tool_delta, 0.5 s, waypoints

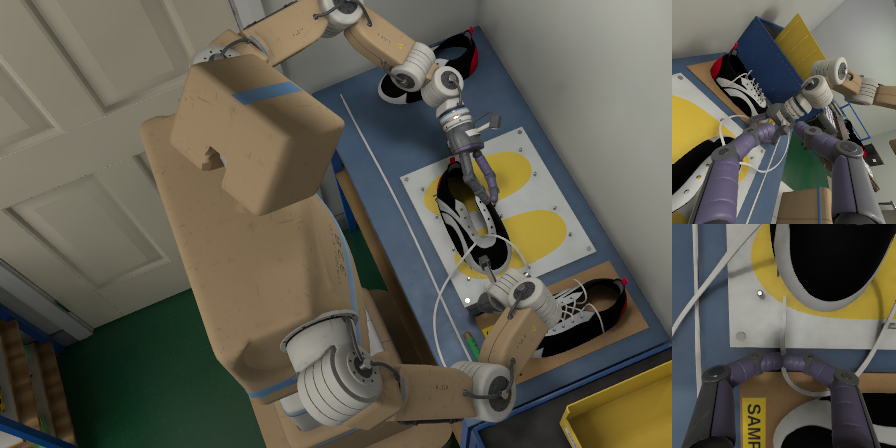R 123 1662 560, -9 97 24, 94 0 35, 0, tips 0 -7 129, 0 5 130. L 118 1450 706, 33 30 -90, -47 -77 -43, 21, tips 0 19 146, 0 -18 147. Base. Camera 1660, -11 90 41, 99 12 0

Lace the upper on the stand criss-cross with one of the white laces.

R501500484500500500500t500503498i500492495 L500500500500500500499i500500500 B500500500
